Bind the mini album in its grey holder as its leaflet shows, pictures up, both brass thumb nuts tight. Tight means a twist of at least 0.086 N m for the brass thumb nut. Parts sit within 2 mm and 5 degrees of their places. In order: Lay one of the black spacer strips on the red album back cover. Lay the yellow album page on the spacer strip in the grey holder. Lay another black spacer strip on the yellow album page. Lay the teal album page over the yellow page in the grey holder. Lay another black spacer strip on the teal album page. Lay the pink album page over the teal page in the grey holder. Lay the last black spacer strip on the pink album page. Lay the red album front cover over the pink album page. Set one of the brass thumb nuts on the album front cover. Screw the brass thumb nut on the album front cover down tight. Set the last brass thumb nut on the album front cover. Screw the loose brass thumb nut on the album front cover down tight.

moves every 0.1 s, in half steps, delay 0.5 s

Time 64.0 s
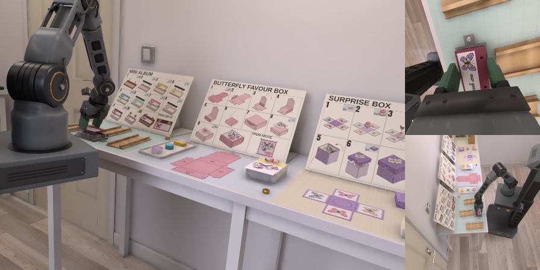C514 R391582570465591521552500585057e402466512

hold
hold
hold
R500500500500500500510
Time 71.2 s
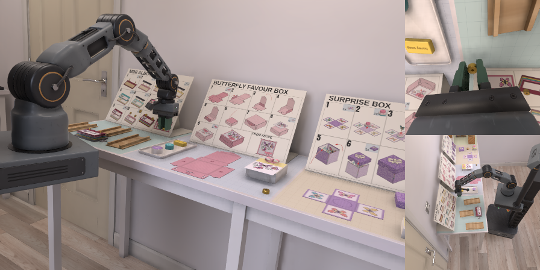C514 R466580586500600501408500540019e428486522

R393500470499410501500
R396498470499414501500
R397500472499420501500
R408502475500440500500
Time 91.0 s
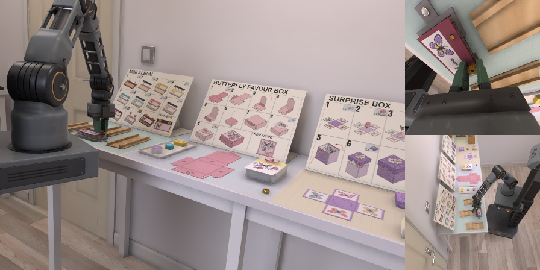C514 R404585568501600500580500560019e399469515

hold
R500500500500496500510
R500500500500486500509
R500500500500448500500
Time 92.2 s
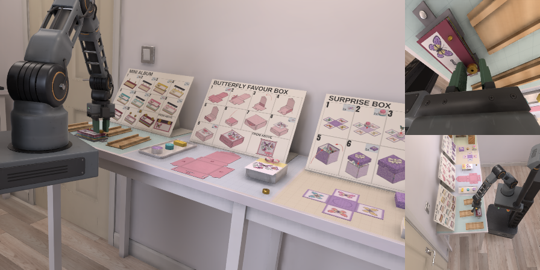C514 R404585568501600500569500572028e399469516

R500500500499386501500
R500500500499386499500
R500500500499386499500
R500500500499386501500
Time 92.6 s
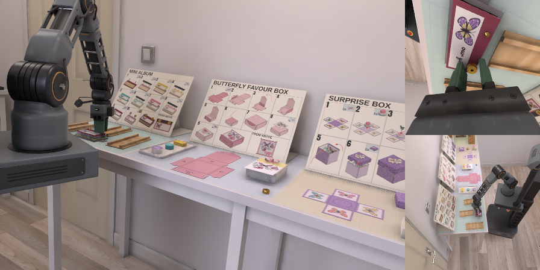C514 R404585568500600500493500600028e399469516

R501500499499386501500
R501500499499386501500
R500500500499386501500
R500500500499386501500
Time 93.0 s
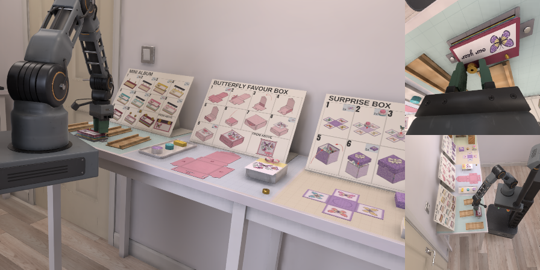C514 R404585568501600499422501562028e399469516

R500500500499386499500
R500500500499386499500
R500500500499386501500
R500500500499386501500
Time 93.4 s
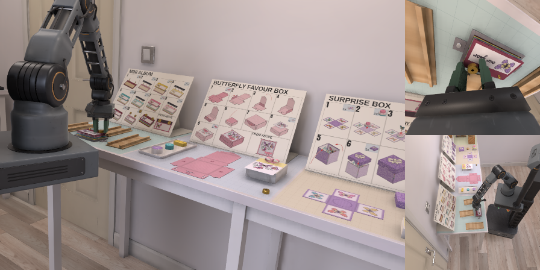C514 R404585568501600499401501484028e399469516

R500500500499386501500
R500500500499386501500
R500500500499386501500
R500500500500386500500
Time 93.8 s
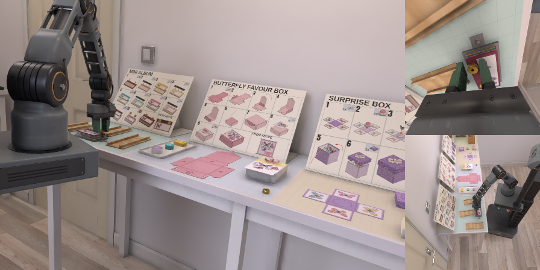C514 R404585568502600499446500416028e399469516

R500498500500386500500
R500498500499386501500
R501500499499394501500
R500500500500432500500
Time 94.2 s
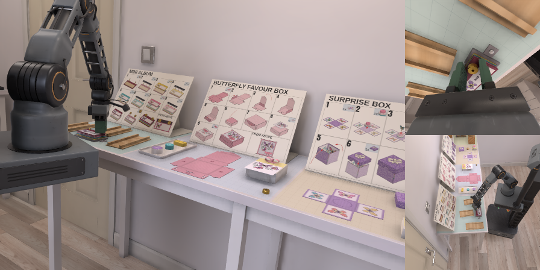C514 R404585568501600499526499403028e399469516

R500500500
R500500500500496500500
hold
hold
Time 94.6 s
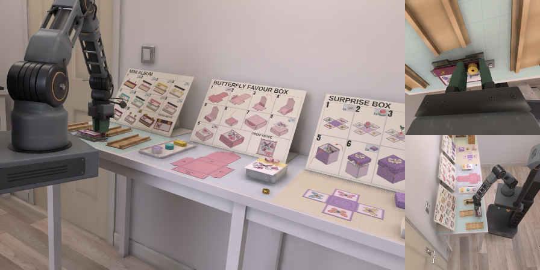C514 R404585568501600500584499445028e399469516

R500500500500506500487
R500500500500510500500
R500500500500512500500
R500500500500520500500
R500500500500554500500
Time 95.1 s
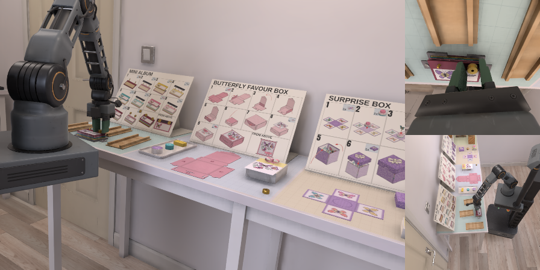C514 R404585568501600500596499473028e399469516

R500500500501590499500
R500500500501608499500
R500500500501612499495
R500500500501614501500
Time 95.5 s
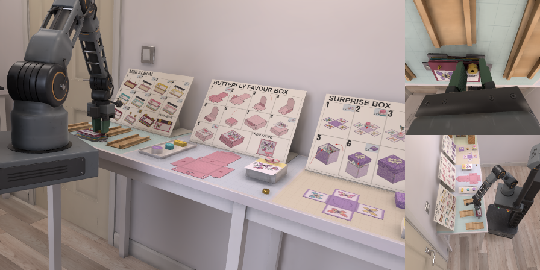C514 R404585568501600500594499467026e399469516

R500500500503614500500
R500500500503612500500
R500500500501612499500
R500500500500612500500
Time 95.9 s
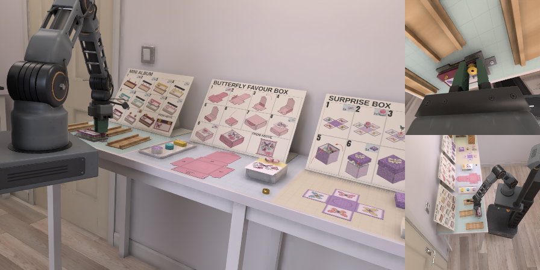C514 R404585568501600500563499422019e399469516

R501500501501612501500
R501500501503614500500
R501500501501614499500
R501500501501612499500
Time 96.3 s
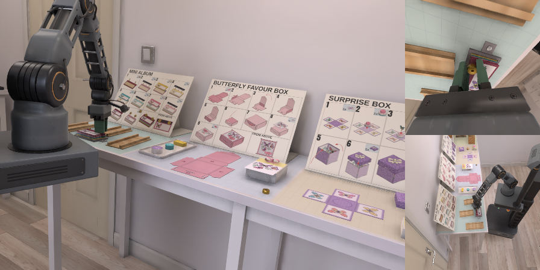C514 R404585568501600500485500401019e399469516

R501500501503612500500
R501500501503612500500
R501500501501612499500
R501500501501614499500
